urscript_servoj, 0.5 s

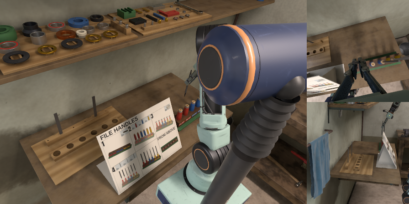R joints 8 24 -50 106 51 56 -89, 455 -316 292, 43 6 -90, 13 -99 -1, 8. Torso joints 418. Base. Camera -155 450 942, 57 -50 -65, -59 -80 9
servoj([0.1338, 0.4209, -0.8652, 1.8476, 0.8957, 0.9776, -1.5554])
rq_move(240)
set_torso([0.418])
set_base([0.000, 0.000, 0.0000])

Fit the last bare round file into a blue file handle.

servoj([0.3614, 0.5888, -0.8167, 1.7303, 1.0096, 1.0570, -1.7347])
rq_move(254)
set_base([0.000, 0.000, 0.0001])
